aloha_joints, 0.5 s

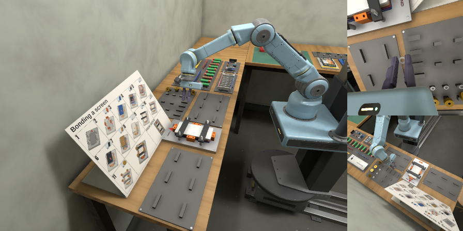R joints -9 45 -4 74 16 69 70, 688 158 83, 8 46 -89, 98 -19 -1, 14. Torso joints 426. Base. Camera 582 1012 619, 15 -79 -60, -99 -17 -3
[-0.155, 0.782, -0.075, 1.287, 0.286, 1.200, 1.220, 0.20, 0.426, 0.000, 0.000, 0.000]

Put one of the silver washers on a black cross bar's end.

[-0.335, 0.859, -0.079, 1.096, 0.235, 1.261, 1.351, 0.12, 0.425, 0.000, 0.000, 0.000]
